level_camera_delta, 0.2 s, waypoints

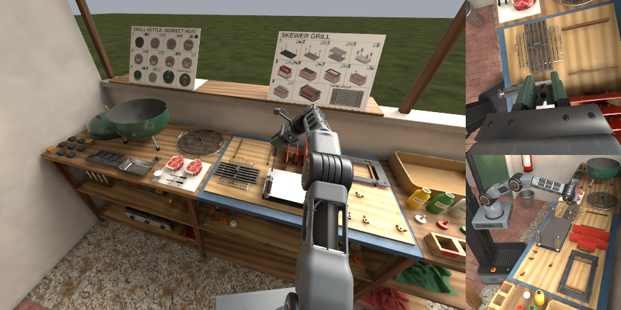R 190 477 679, -62 76 19, 30 0 95, 28. Base. Camera 718, 0 63 77, 100 0 0

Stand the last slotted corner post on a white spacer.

R500511500500500500472 B500500500
